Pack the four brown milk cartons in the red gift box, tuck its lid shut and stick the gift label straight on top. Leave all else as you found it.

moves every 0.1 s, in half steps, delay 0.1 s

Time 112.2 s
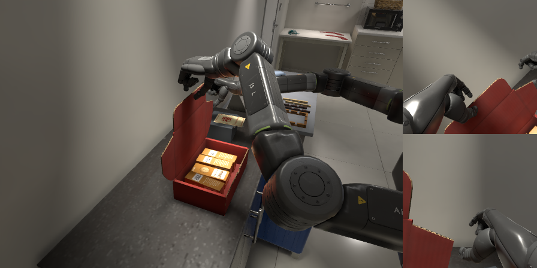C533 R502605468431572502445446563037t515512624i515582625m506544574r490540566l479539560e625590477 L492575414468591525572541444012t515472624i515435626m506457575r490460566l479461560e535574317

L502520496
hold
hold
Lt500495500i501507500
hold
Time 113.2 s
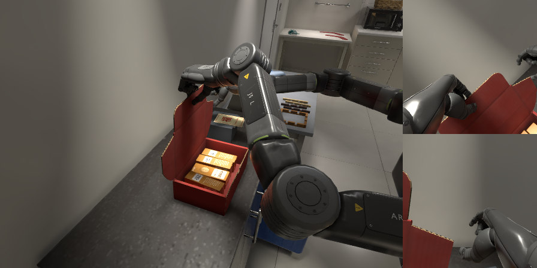C533 R503605468431572502445446563037t515512624i515582625m506544574r490540566l479539560e625590477 L492579413468591525572541444000t515465625i516446626m506457575r490460566l479461560e535577315

Lt502480492i504520491m500500497r500499498l500500498
Lt503469484i506531483r500500497
Lt504465482i507530482m500500497r500500497l501500497
Li507530482m500500497r500500497
R502496498 Lm500500497r500500497l501500498
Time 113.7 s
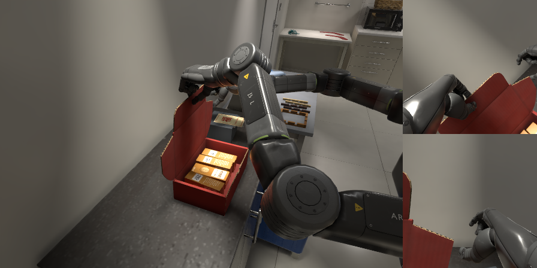C533 R502605468431572502445446563037t515512624i515582625m506544574r490540566l479539560e625590477 L492579413468592525573540444000t516463624i517450625m506456571r490460563l479461557e535577315

Lm500500497r500500497l500500498
Lm500500497r500500497l500500498
L504494496
Lm500500497r500499497l500499498
hold
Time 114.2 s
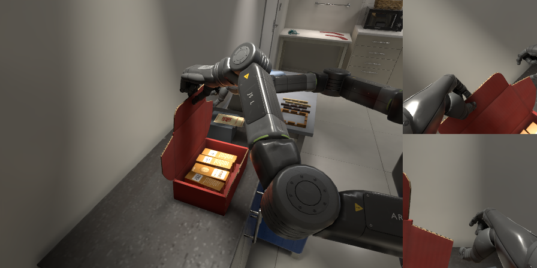C533 R502605468431572502445446563037t515512624i515582625m506544574r490540566l479539560e625590477 L492579413468592524573540444000t516463624i517450625m506456567r490460559l479460554e535577315

Lm500500497l500499498
hold
L502494496502500504500i506530483m500499498r500499499l500499499
L506496494513500517500
L511500489524500533500
L517506485535500544500r499498499
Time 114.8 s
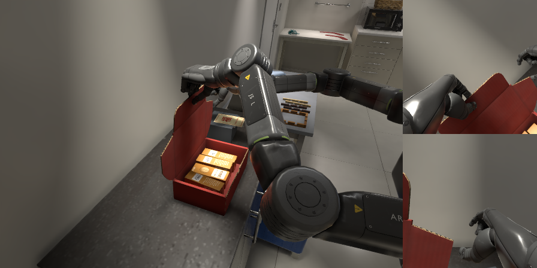C533 R503605468431572502445446563037t515512624i515582625m506544574r490540566l479539560e625590477 L492579413465590527571544445000t516463624i517450625m506456563r490458556l478459551e534579314

L521510483539500550500
L525516482541502554500
L529520482541502554500e512604461
L529526482541502554500e520610469
L529532482543500553500e531616478
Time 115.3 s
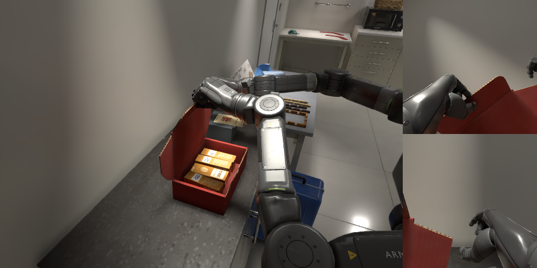C533 R503604468431572502445446563037t515512624i515582625m506544574r490540566l479539560e625590477 L496581411435557550545582465000t515463624i517450625m506455562r490457556l478458551e534598302

L529540482541500552500e539616488
L527546484537500548500e542604493
L521552487528500536500
L511556491520500525500
L502556496511502513500t506470484i507532481
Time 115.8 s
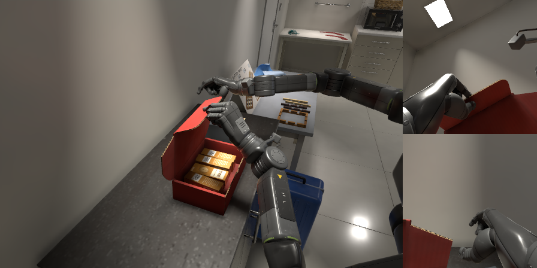C533 R503605468431572502445446563037t515512624i515582625m506544574r490540566l479539560e625590477 L503588408421511560509599493000t515460623i517449625m506455562r490457556l478458551e542622299

L494554500
L492540500
L494524500
hold
hold
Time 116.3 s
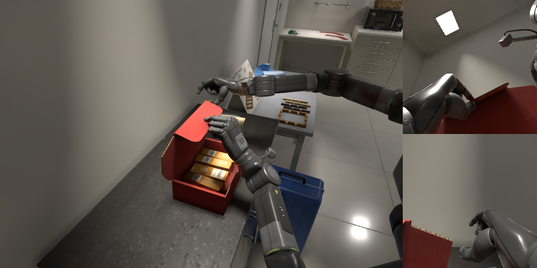C533 R503605468431572502445446563037t515512624i515582625m506544574r490540566l479539560e624590477 L503595408421502562502600499000t514461623i517449625m506455562r490457556l478458551e545628299

L500498498500500500500
hold
L500500498
Lt507468483i507530482
L500506498
L502498498500500500500
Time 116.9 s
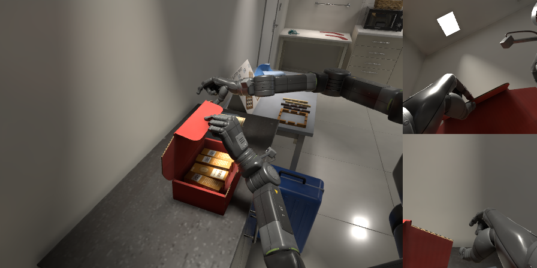C533 R502605468431572502445446563037t515512624i515582625m506544574r490540566l479539560e624590477 L503594408421501562501600500000t514461623i517450625m506455562r490457556l478458551e545628299

hold
hold
hold
hold
Lt504481492i503517492
Lt500498499i500502499
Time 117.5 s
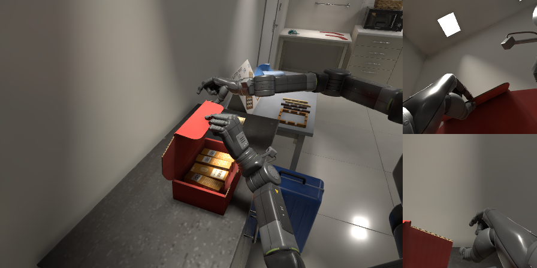C533 R503605468431572502445446563037t515512624i515582625m506544574r490540566l479539560e625590477 L503593408422500562500600500000t515461623i517450625m506455562r490457556l478458551e545628299

Lt500501500i500499500
Lt500502500
Lt500502500i500500499
Lt500503500i500500499
Lt500507501i499493499m500500502r500501502l500501502
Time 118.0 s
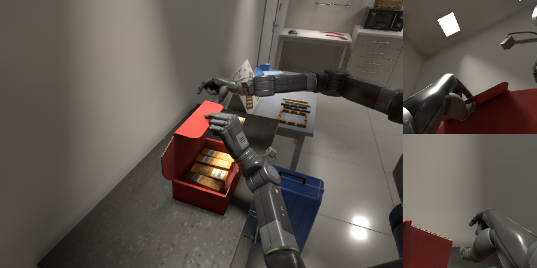C533 R503605468431572502445446563037t515512624i515582625m506544574r490540566l479539560e625590477 L504593408422500562501600500000t514463623i516445626m506455562r490457556l478458551e545628299

Lt501505501i499493499m500501507r500502506l500500503
Li499494499m500501505r500501504l500501504
Lm500501507r501503504
Lt500501500i500500499m500500505r501502504l501502504
Lm500500505
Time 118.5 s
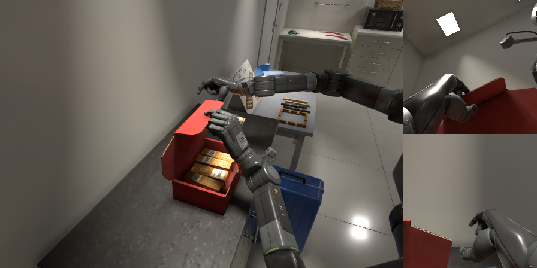C533 R503605468431572502445446563037t515512624i515582625m506544574r490540566l479539560e625590477 L503594408422501562501600500009t515469624i515433625m506457569r490459561l478460555e545628299

L504500494498498498500t500503500i500501499r500500502l501501503
L511504491496498496500r499500502
L523500487t500505500i500499499
L537486480r500499501
L550472473t500505500i500497500
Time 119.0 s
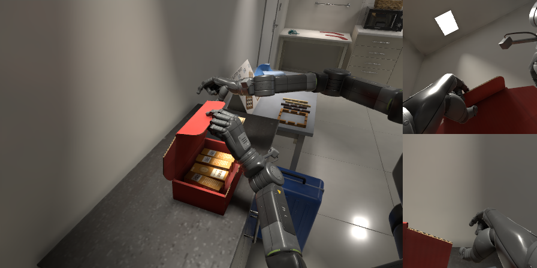C533 R503605468431572502445446563037t515512624i515582625m506544574r490540566l479539560e625590477 L505595407421503561503600498014t515472624i515430625m507457574r490461565l479461559e545629298

L558466470e501500482
L548476465500500496500t500507500i500493500e501500478
L519496455499498488500t500511500i500489500e504500466
L486514437501496480500t500511500i500491501e507500445
L463524418500496474500t500507500i500496501e509492425
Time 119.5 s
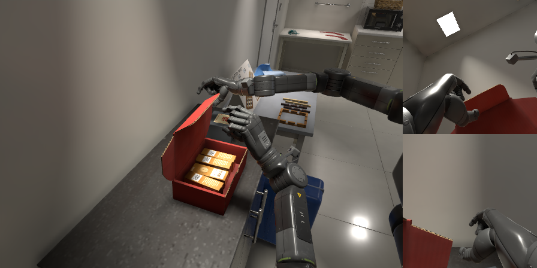C533 R503605468431572502445446563037t515512624i515582625m506544574r490540566l479539560e625590477 L515590400421507561506600497028t515482624i515422625m506457574r490460566l479461559e546629292

L448526405500496470500e509482411
L440524402498494468500
L432518406498494468500
L423514415498494468500e509460425
L415512421500494468500e504452434
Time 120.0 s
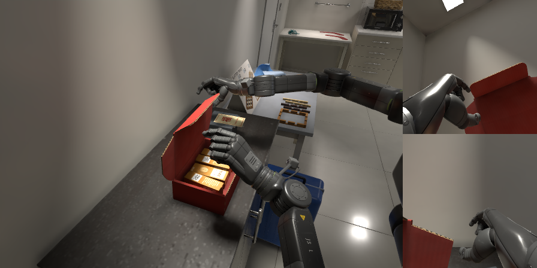C533 R502605468431572502445446563037t515512624i515582625m506544574r490540566l479539560e625590477 L503597378423527558531595497037t515489624i515418625m506457574r490460566l479461559e549625272

L407510430500494466500e501450448
L400510442500494464500e494450466
L393506458498494460500
L388508479497492454500
L392506509499492448500
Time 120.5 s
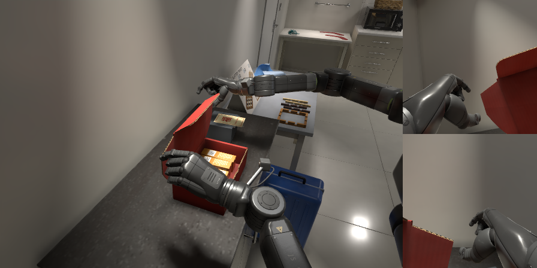C533 R502604468431572502445446563037t515512624i515582625m506544574r490540566l479539560e625589477 L479601362431549554558582499037t515489624i515418625m506457574r490460566l479461559e548613261

L410506532499492450500
L434502540498494460500
L462502532496496474500e471468554
L487498517
hold
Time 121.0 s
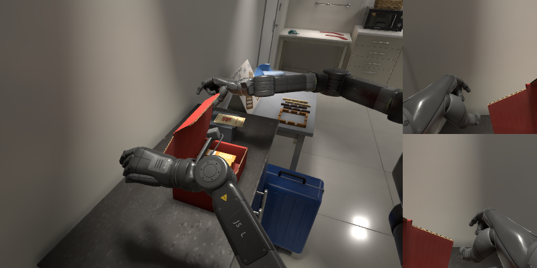C533 R502605468431572502445446563037t515512624i515582625m506544574r490540566l479539560e625590477 L459604367451571550583556502037t515489624i515418625m506457574r490460566l479461559e539603275

L504496500500500500500
hold
hold
hold
hold
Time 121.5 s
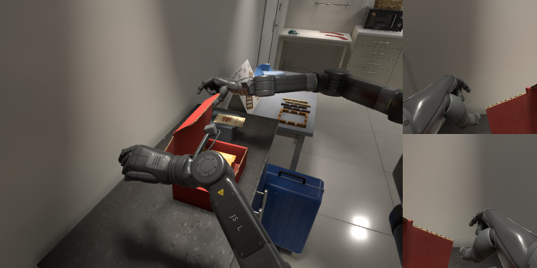C533 R502604468431572502445446563037t515512624i515582625m506544574r490540566l479539560e625590477 L459604368452572550584555502037t515489624i515418625m506457574r490460566l479461559e538602276

hold
L504500500
hold
hold
hold
R491498485 L505498514500498500500
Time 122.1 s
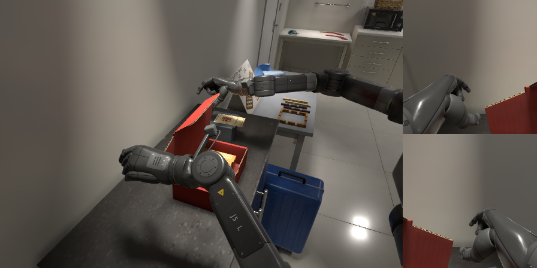C533 R502605468431572502445446563037t515512624i515582625m506544574r490540566l479539560e625590477 L459604368452572550584555502037t515489624i515418625m506457574r490460566l479461559e538603276

R482498471 L510498525
R488498461500498500500 L520498529
R502498466 L527496518
R518496467 L537496510
R524496468 L540496504
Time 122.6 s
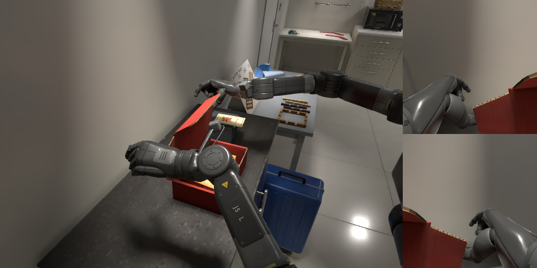C533 R501605462431572502445446563035t513513624i515582625m506544574r490540566l479539560e621590475 L462604373451572549584555503036t512488624i515418625m506457574r490460566l479461559e538604279

R526498464t504498501 L542498503t504502500
R524498464500496502500t506497501 L541498508502504500500t507502501
R520496461500492502500t508496501e506494504 L541496514502508500500t510503501
R514494459500488500500t509496501e506492504 L539496516500512498500t511503501
R512494461498488500500t510496500 L535496518500512498500t510503500
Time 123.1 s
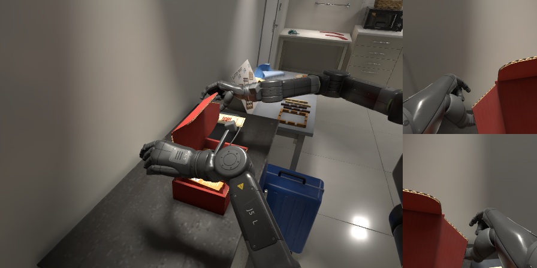C533 R506604455430572499443445560035t511513624i515582625m506544574r490540566l479539560e624591477 L471604374453572551583555500036t512488624i515418625m506457574r490460566l479461559e539605276

R510494467498488500500t508497500 L531494516500512500500t507502500
R507496478t506498500
R505494490 L512494501
R504496496500500500500
Rt501500500 Lt501500500
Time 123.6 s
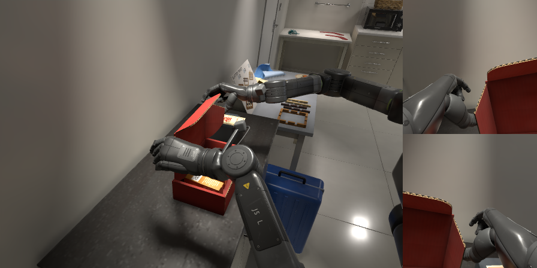C533 R507604450431572494439445557039t518509625i515582625m506544574r490540566l479539560e625590477 L476604376456572554583555494038t519490624i515418625m506457574r490460566l479461559e539605275

Lt500501500
R502496492500492500500t500501500 L506496506500508500500t499500500
R499492482500478500500t499501500 L513494513500522500500t499500500e499484490
R498490472500466500500 L517492521500534498500t499500500
R496490468500460500500 L520492525500542498500
R494494468500454500500t501500500 L520494527500546500500
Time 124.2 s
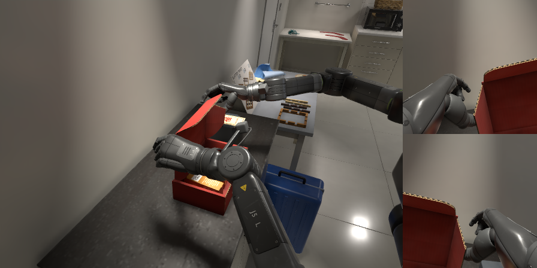C533 R507603446432572485432445548037t515511624i515582625m506544574r490540566l479539560e627589478 L478603379464572559582555484037t515489624i515418625m506457574r490460566l479461559e539602273

R490498471500450500500e500456502 L516496527502550500500
R490500473498452500500 L514498525502546500500
R493498480498464500500t504499500 L507498516502536500500t505501500
R493500480498472502500t505499500 L505498510502526500500
R495498486500478502500 L504498508502522500500t506500501
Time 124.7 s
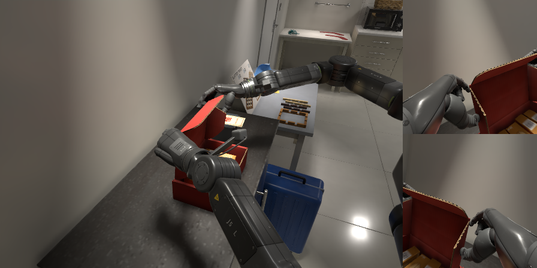C533 R505603439443572462418446520037t513511624i515582625m506544574r490540566l479539560e627578478 L482603385488572568570555454037t512489624i515418625m506457574r490460566l479461559e538593271

R495498490500480502500e465392456 L505498510502522500500
R506498494502482508500t505500500e480440473 L514500505504520508500t506498501
R525508482509484519500 L530508496509516521500
R537514476512490529500t504502501 L541514489512510529500t505498500
R539514480512496529500 L541516489512504529500
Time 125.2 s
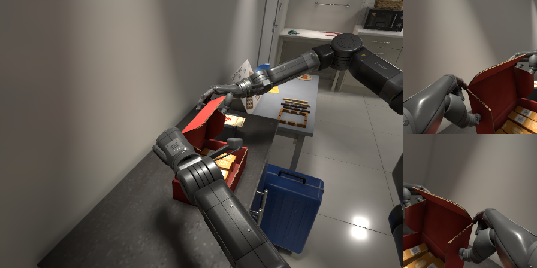C533 R505604436445570454420440503038t515510624i515582625m506544574r490540566l479539560e624563473 L484603386495570571558560445037t515489625i515418625m506457574r490460566l479461559e538594271

R535512488510498527500 L538512492512502525500t503499499
R531512490510500525500 L533512490511502523500
R531516488512500527500 L533516486512500525500e519538477
R535520486512502531500 L537520486514500531500
R539526486514500537500 L543526483516500535500t502500500
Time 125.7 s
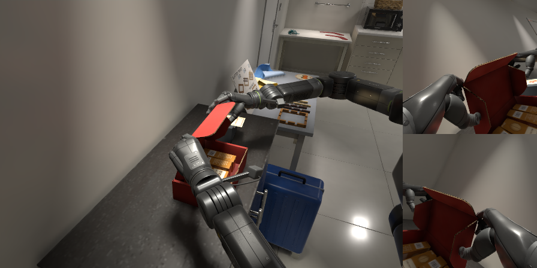C533 R513607433431560459436423495037t516512625i515583625m506544574r490540566l479539560e634597480 L491606384481560578541577450036t516488624i515418625m506457574r490460566l479461559e543601264

R543536485517500541500i500499501 L543536483518500539500
R541542483519500543500t502500500 L541542485521500543500t501501501e525538482
R535546484517500541500 L537542488519502541500
R525540486512500533500t500503500i501495500 L529538490514502533500
R513526491507500522500t500509499i501490499m500500497r500500498l500501498 L516526495509500519500
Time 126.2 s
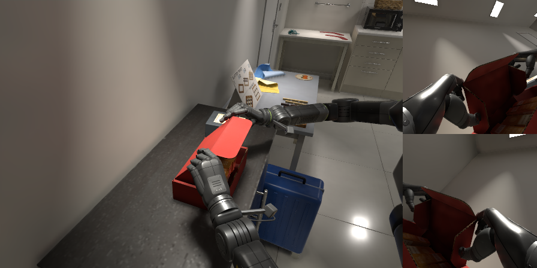C533 R521614430414540467464408483037t516511625i515583626m506544574r490540566l479539560e644620475 L500614380465539585512592463037t516489625i515418625m506457574r490460566l479461559e549613259

R506512494t500514498i501485498r500500497l501500497 Lt501500500
R502502496t500511499i500492499m500500497r500500497l501500497
Rt501508499i501494499m500500497r500500497l501500497
Ri500496500m500500497r500500497 L502498500
Rt501503500i500497500m500500497r500500497l500500498
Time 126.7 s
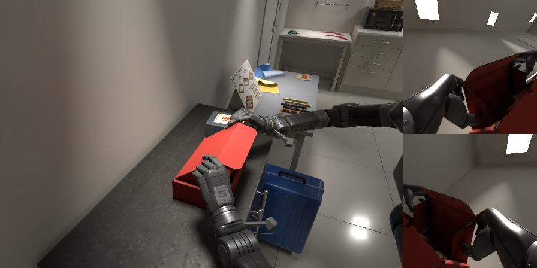C533 R523617429411532468473406480023t514520624i515573625m506544570r490540562l479539556e645623473 L501617380462533586504594466037t516489625i515418625m506457574r490460566l479461559e550615259

Rt501501500i500498500r500501498l500501499
R502500498t501500500i500499500r500501500l500501500 L500496496t501503500i500497500
R504500504t501499500m500500502r500500502l500500502 L493488480
R506500508i501500500m500500503 L486474463t501503500i500498500
Rm500500503r500500502l500499502 L483452455
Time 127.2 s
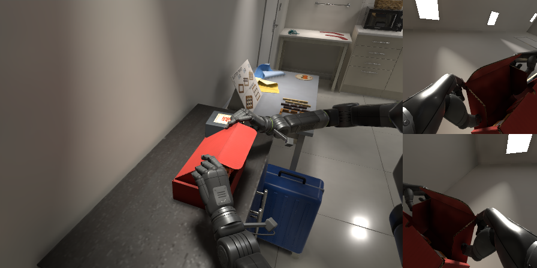C533 R523617430411533468473406480023t514520624i515574625m506544569r490541561l479540555e645623473 L500616377462533586504594466041t516492625i515415625m506457574r490460566l479461559e550614258

Rm500500502r500500502l500500502 L485438459498498498500t499498500i500502500
Rt501499500i500499500m500500502 L492444474496496498500t499495500i500504500
L499462488496496496500t500484499i501515499m500500498r500500498l500499498
Rr500500501 L504476498496494494500t500499500i501502500m499500500r500500501l500500501
Rm500500501 L504478500494494494500i500496500m500500501r500500501l500500501
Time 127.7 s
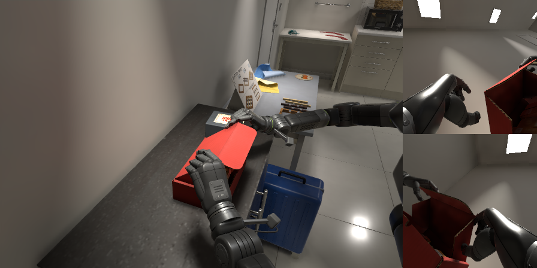C533 R523617430411533468473406480025t514520624i515575625m506544572r490541564l478540558e646622474 L498605371461536585507593464027t516482624i515425625m506457573r490460565l479461558e552607252

Rl501500501 L508478504494494494500
L511474511494496494500e509550515
L509474509494496494500
L506478496494496494500e527602540
L503480490494494494500
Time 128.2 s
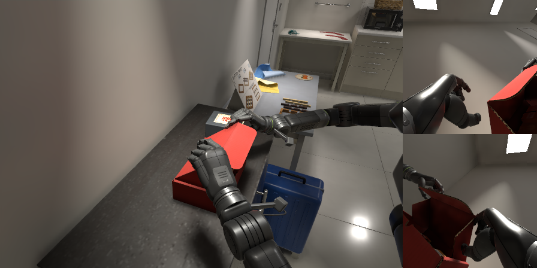C533 R523617430411533468473406480025t514520624i515575625m506544573r490541565l479540559e646623474 L499600372459543581514590459037t515489625i515418625m506457575r490460566l478461560e554616255

L504478492494492494500
L508462504487486489500
L515446511479478479500e476524574
Ri500499500 L519436519474472474500e448480571
L530440536468466468500e422430573
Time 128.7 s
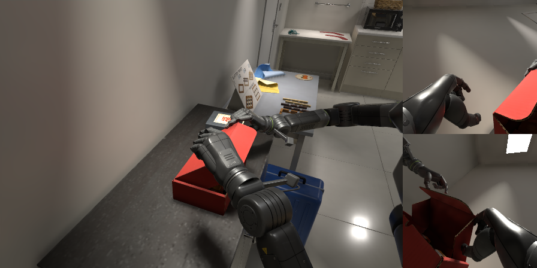C533 R523617430411533468473406480025t514519624i515575625m506544573r490541565l479540559e646623474 L501592373457556570528583451037t515489625i515418625m506457575r490460566l478461560e556632267

L545454555462462464500e410402596
L561480574464462464500e424410627
L569510586468468470500
L572532590472474474500
L565536584475478478500
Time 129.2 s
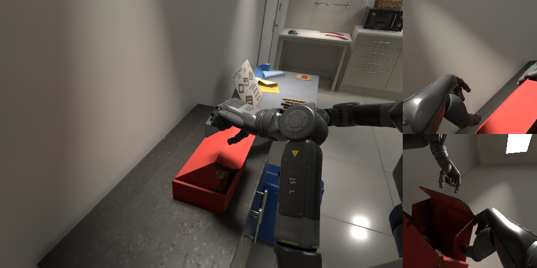C533 R523617431411533468473406480025t514519624i515575625m506544573r490541565l479540559e646623474 L513588388460583539562556445037t515489625i515418625m506457575r490460566l478461560e538614293

L554532569481482483500
L541522550487486489500
L524512525492492493500
hold
hold
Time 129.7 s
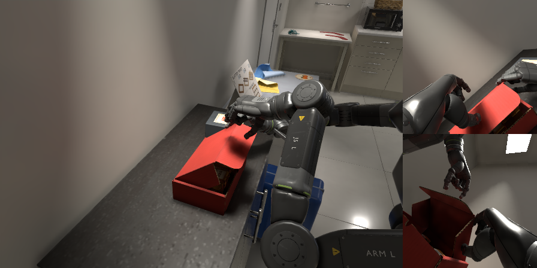C533 R523617431411533468473406480025t514519624i515575625m506544573r490541565l479540559e646623474 L524595401467591523575540447037t515489625i515418625m506457575r490460566l478461560e538609317

hold
hold
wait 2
L500498494
hold
hold
